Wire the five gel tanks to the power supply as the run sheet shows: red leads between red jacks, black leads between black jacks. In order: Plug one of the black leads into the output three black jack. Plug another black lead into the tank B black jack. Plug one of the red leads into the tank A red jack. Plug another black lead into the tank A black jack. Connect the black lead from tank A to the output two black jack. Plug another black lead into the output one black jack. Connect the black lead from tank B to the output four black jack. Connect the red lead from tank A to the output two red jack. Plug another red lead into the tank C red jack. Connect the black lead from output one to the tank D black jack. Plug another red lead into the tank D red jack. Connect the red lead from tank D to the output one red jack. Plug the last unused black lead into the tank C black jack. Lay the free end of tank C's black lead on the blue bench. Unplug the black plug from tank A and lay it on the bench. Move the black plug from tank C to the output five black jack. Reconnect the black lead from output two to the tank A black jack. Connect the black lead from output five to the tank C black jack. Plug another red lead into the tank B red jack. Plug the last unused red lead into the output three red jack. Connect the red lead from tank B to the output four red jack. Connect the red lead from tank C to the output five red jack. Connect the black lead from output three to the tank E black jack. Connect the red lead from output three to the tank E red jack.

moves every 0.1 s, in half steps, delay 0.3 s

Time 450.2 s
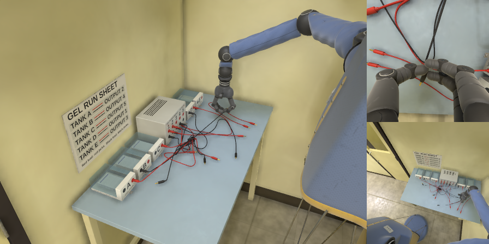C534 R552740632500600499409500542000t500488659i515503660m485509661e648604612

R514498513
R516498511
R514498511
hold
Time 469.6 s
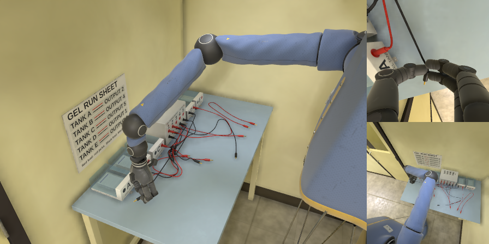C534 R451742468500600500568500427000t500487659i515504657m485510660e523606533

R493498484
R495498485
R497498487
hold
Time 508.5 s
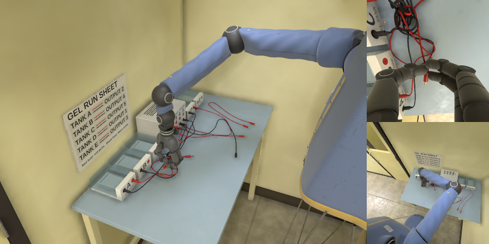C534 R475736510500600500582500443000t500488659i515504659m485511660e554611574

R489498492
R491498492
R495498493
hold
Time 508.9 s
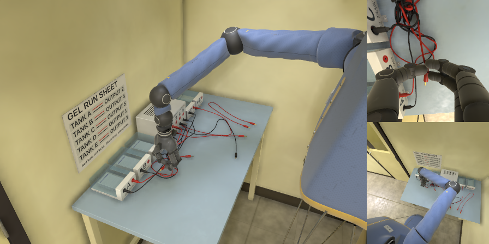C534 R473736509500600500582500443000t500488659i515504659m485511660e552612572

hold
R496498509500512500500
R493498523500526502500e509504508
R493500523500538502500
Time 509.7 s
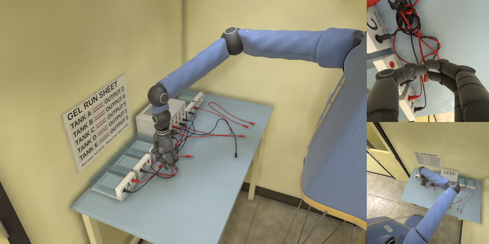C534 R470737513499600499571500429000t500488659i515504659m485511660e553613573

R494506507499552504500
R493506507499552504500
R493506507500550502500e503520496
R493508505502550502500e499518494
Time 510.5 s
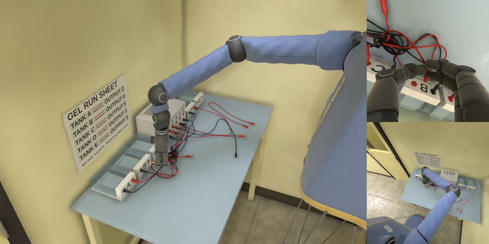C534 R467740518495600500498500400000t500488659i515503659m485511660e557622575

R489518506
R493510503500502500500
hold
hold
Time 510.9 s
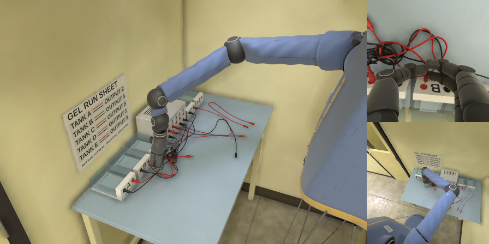C534 R464744519493600503464501407000t500488659i515503659m485511660e555623573

hold
hold
R498496498
R494496501500496502500
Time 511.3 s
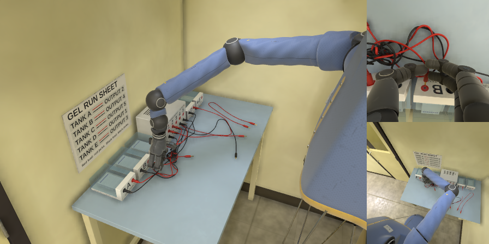C534 R463746520494600503463500407000t500488659i515503659m485511660e555623572

R491496502502494502500
R491496502
R491496502
R491498502
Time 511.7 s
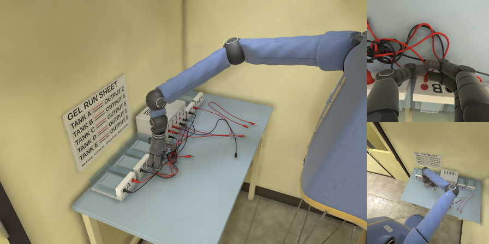C534 R462746521493600503465500406000t500488659i515503658m485511660e555623572

R491498502500500500500
R489496502
R489496502
R487496503
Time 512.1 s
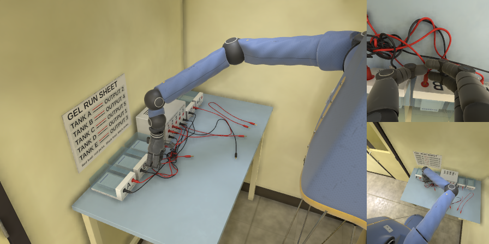C534 R460746522493600503466501406000t500488659i515503658m485511660e554623571

R489498504
R487496505
R485496505
R482496507
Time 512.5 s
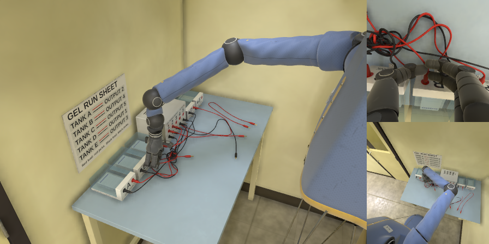C534 R458746522493600503466500406000t500488659i515503658m485511660e553623570

R487496505
R491494502
R496496499
R500496498
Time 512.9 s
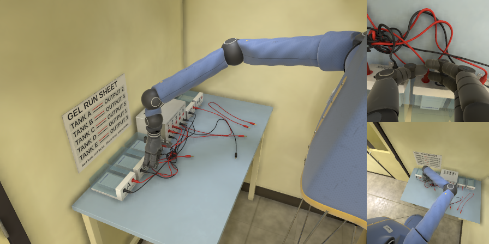C534 R457746523493600503466501406000t500488659i515503658m485511660e552623569

R502496498
hold
hold
hold
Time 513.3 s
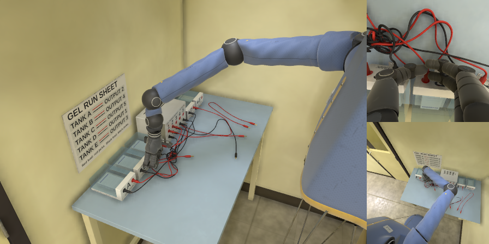C534 R457746523492600503466500406000t500488659i515503658m485511660e553623570

Rt500508495i500496499m500493497
Rt500502497i500504500m500499498
R500496498t500495498i500512501m500505499
Rt500492500i500515502m500508500
Rt500492500i500513501m500508500
Rt500495501i500506501m500504501
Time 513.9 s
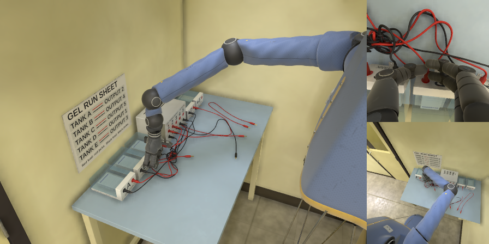C534 R457746523492600503466500406000t500487659i515505659m485512660e553623570

Rt500499500i500502500
hold
R503486496
R507464497
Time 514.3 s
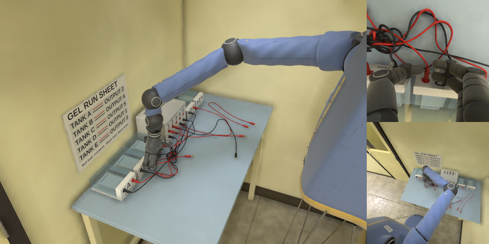C534 R457746523492600503466500406017t500479659i515519660m485519660e553623570

R515440505
R527422516e524458533
R549424530500488498500e532426545
R575448554498468498500e559428563
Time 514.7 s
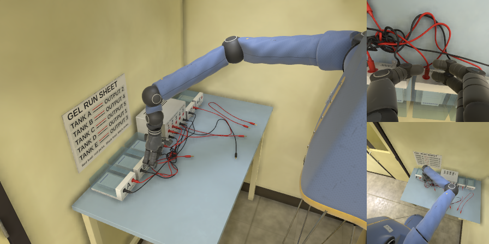C534 R458741523492600503466500406017t500480658i515519660m485519660e554621571

R594474570498450498500e583450572
R603498576499438496500e592474568
R601508574499430496500e596498561
R596512571499426496500
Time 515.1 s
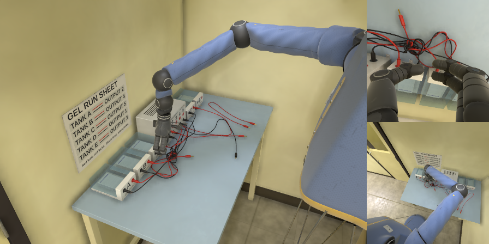C534 R471728533492600502482501402017t500480658i515519660m485519660e563608582

R590512568501424496500
R587508563501424496500
R584508560500424498500
R580508559502424498500e570478529
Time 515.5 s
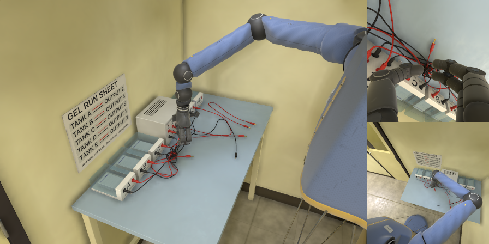C534 R493730550494600498536501407017t500480658i515519660m485519660e585604597

R580508559502424498500e561478523
R580508557502424498500e563482521
R580508557502424498500e565484520
R582508558502424498500e568484518
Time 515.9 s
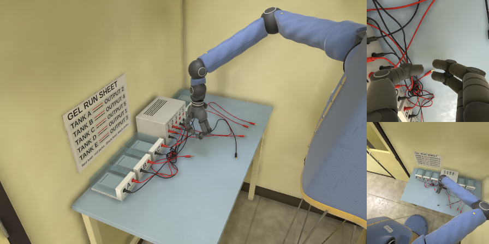C534 R511732564497600497582501442017t500480658i515519660m485519660e602599604

R584508560502424498500e568482516
R587508563502424500500e574484515
R589506565502424500500
R596508569504424501500
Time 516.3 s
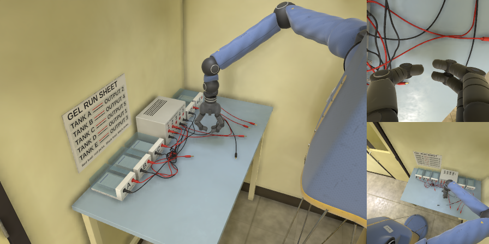C534 R530735577500600498600500498017t500480658i515519660m485519660e617594609

R598510571504428501500
R599510573502436500500
R597510573502450500500
R594510570502468500500
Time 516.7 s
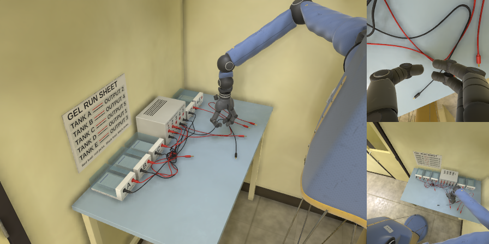C534 R550737593500600499584501554017t500480658i515519660m485519660e636591612

R583508562502484500500e594530491
R572510549
R552518535
R521526517
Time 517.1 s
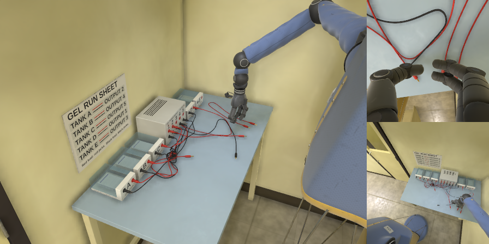C534 R571740610499600500562500578017t500480658i515519660m485519660e659591612

R504526501
R499512496
R501500496500500500500
hold
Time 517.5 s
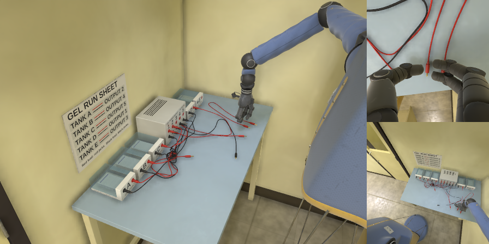C534 R580746616499600500562500579017t500480658i515519660m485519660e670595611

R502496498
hold
hold
hold
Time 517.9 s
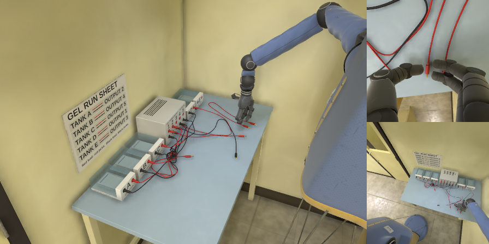C534 R581747616500600500562500579017t500480658i515519660m485519660e669596611

hold
hold
hold
hold
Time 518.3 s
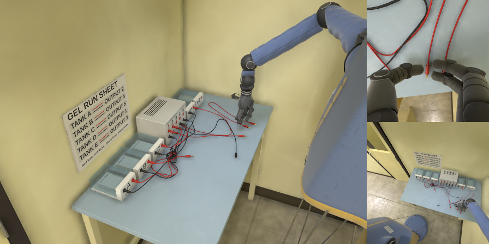C534 R580747616500600500562500579017t500480658i515519660m485519660e669596611

R499516496500498500500
R499536496500496498500
R500538498
R500528498
R503512496
R503500496
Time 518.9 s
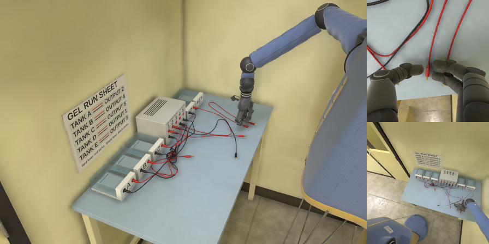C534 R580751616500600500560500580017t500480658i515519660m485519660e666598611

hold
hold
hold
Rt500505500i500496500m500495500
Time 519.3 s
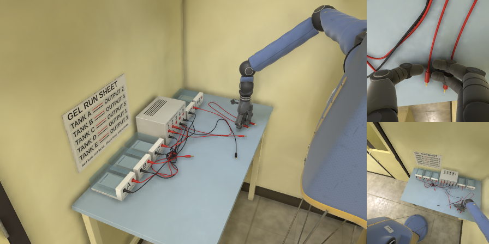C534 R580755616501600500560500580017t500480658i515519660m485519660e664599611

Rt500506500i500495500
Ri500495500m500495500
Rt500503500i500495500m500495500
Rt500503500i500495500m500495500
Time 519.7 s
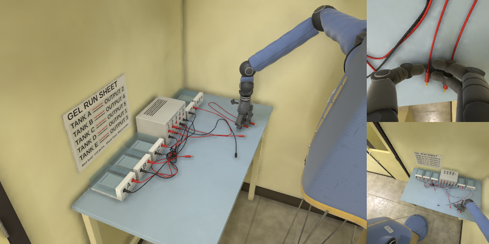C534 R580755616501600500560500580012t500482658i515517660m485517660e664599611

Rt500498500i500495500m500499500
Ri500495500
Ri500494500
Ri500494500
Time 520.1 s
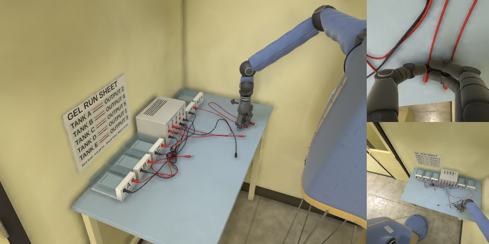C534 R580755616500600500560500580004t500486659i515511660m485512661e665599611

Rt500501500i500499499m500499499
Rt500504498i500499498m500497498
Rm500496498
R500494498t500503499m500497499
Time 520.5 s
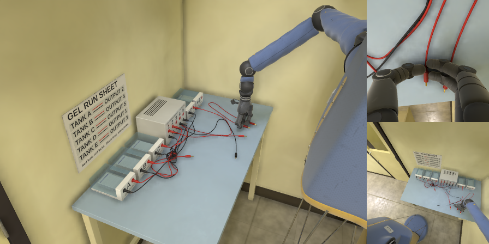C534 R580755616500600500560500580003t500483659i515505661m485513661e664599611

R500480498
R501466496e508486500
R501458496t500502499m500498499e515484499
R500458498e513490498
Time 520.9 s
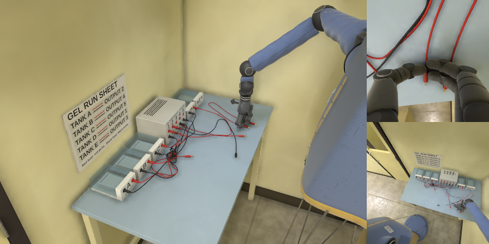C534 R580755616501600500560500580000t500485658i515506659m485511660e665599611

R500474498500500500500e506496499
Re496496501
hold
hold
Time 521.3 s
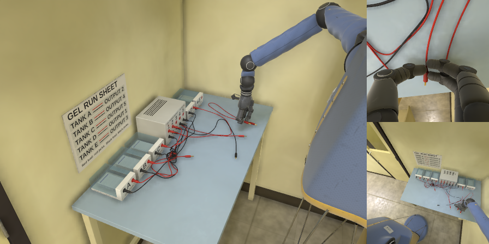C534 R580747616500600500560500580000t500486658i515506659m485511660e668596611

hold
R495470495
R489442492500502500500
R486418491500514498500i500498499
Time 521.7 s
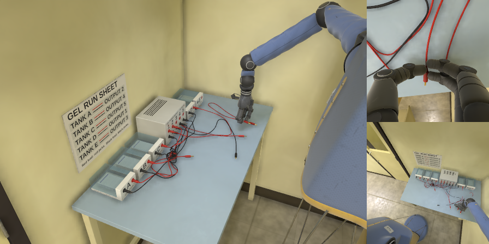C534 R580747616500600500560500580000t500486658i515506659m485511660e668595611

R480404490500530498500t500503499m500497499
R470402488500550498500
R460412486501566496500t500504498i500497499m500496499
R451432482499574494500t500505498
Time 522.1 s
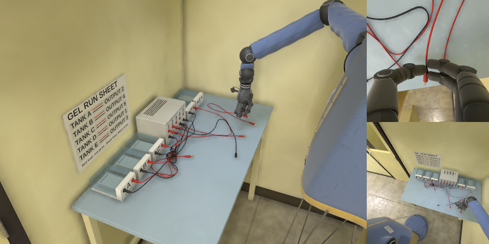C534 R578733615500600500566500575000t500486658i515506659m485511660e671593611

R441450478499576494500t500505497i500496498m500495498
R435470477499574496500
R433484476499574496500t500505497i500496498
R437492477499574496500
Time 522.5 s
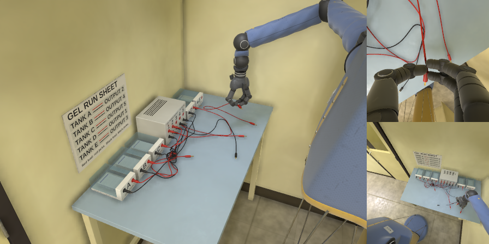C534 R568716612502600500594498533000t500486658i515505660m485510660e668589611

R440496475499574496500e428492502
R439498477498574498500e434490501
R437498477498572498500
R441504478498574498500
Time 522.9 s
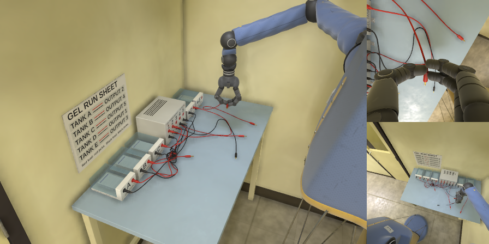C534 R554714608505600497597495476000t500486658i515504659m485510660e653589612

R441506478498574500500
R439508477498574500500
R439510477498574500500e452522496
R438516475498574500500e456526493
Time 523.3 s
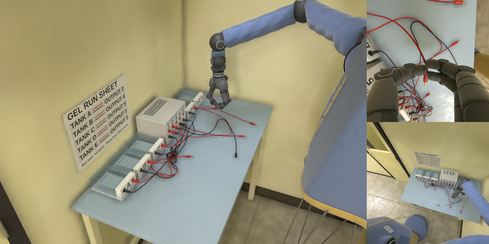C534 R540715603504600493568493427000t500486658i515504659m485510660e639589612

R433516476498574502500e458530494
R428522471498574502500e453532490
R422524472500572502500
R419534469500562502500
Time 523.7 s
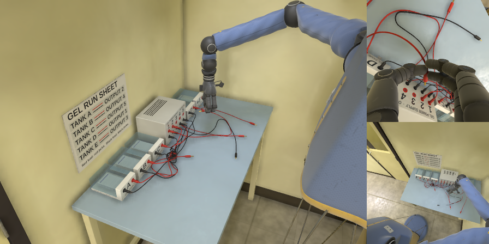C534 R525718598500600490518490402000t500486658i515504659m485510660e629594611

R419540469499550504500
R430544475499530504500
R451546488
R468536497
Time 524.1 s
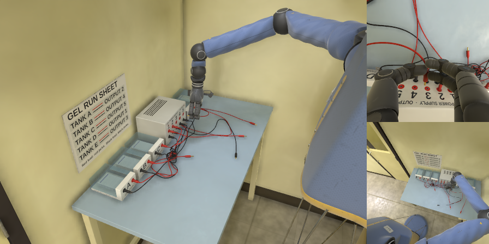C534 R507726592494599490468489406000t500486658i515503659m485510660e616601608

R479524504
R489510502
Rt500505498i500498499
Rt500503499i500499500m500497499
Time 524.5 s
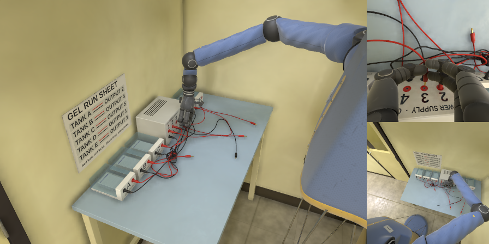C534 R497735591493599490460488409000t500486658i515503659m485510660e605609605

R502496498502500500500
hold
hold
hold
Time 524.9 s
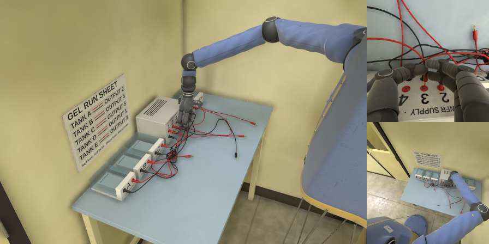C534 R496736591492599491460488409000t500487659i515504660m485510660e604610604

R498496502502496500500
R495494505502494502500
R495494505502494502500
R493496503
R491496502500500500500
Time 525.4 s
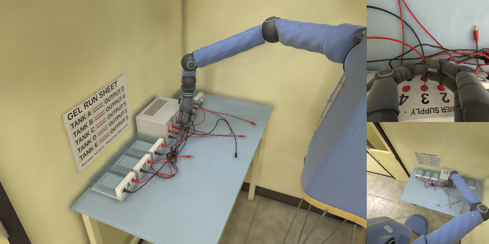C534 R496736592492599492461489408000t500487659i515504660m485510660e603609604

R491498502
R489498502
R489496502
R487494502t500504498m500496498
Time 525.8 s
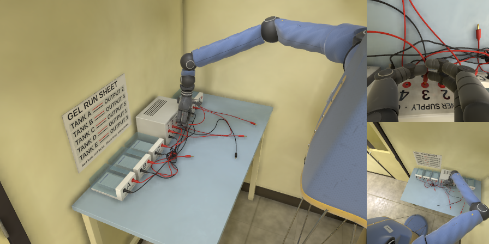C534 R494736593492599492464489407000t500486659i515504660m485510660e602609604

R487496502i500498499
R487496503t500505497m500495498
R485496505i500497498
R480494506t500506497m500494497
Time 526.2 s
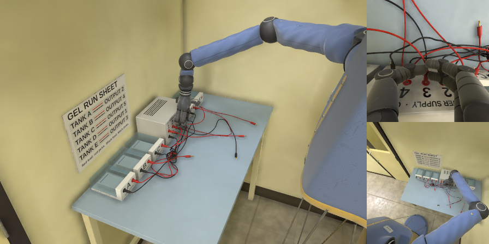C534 R492736594492599491463489408000t500487659i515504660m485510660e601609603

R478494508i500497498
R500498498500500500500
Rm500493497
hold
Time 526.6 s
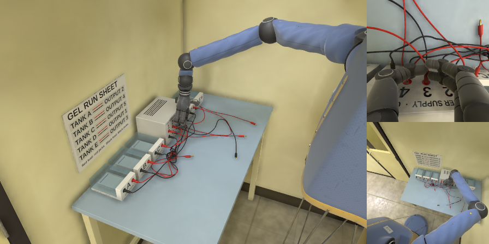C534 R492736594492599491463489408000t500487659i515503660m485511661e599610602

R503496496
R503496496
Rt500505497m500494498
hold
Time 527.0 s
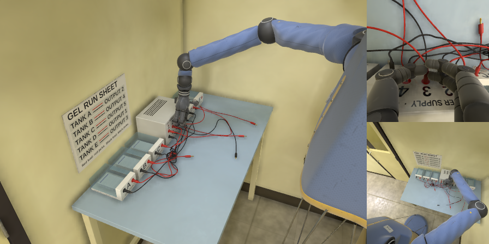C534 R491737594492599491463489408000t500487659i515503660m485510660e599610602

Rt500501498i500502499m500498498
Rt500496499i500510500m500504499
Rt500493500i500515501m500508500
Rt500493501i500513501m500508501
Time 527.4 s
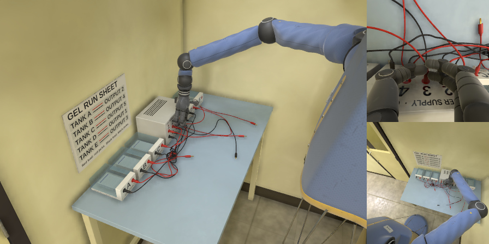C534 R491736594492599491463489408000t500487659i515503660m485510660e599610602

Rm500506500
Rt500498500m500502500
hold
R501492496
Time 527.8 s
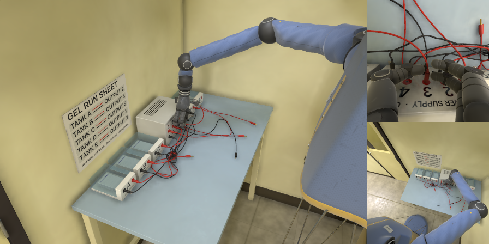C534 R491737595492599491463489408014t500481659i515517660m485518660e600610602

R504472493
R506452483
R510452451
R513462427500492500500
